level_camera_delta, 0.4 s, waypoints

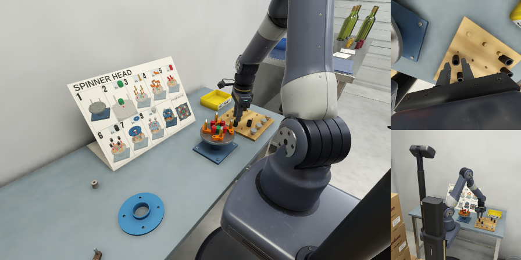R 194 451 713, -1 100 0, -10 0 100, 27. Base. Camera 1314, 2 60 80, 100 -3 0

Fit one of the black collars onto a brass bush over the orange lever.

R500523500499500499500 B500500500
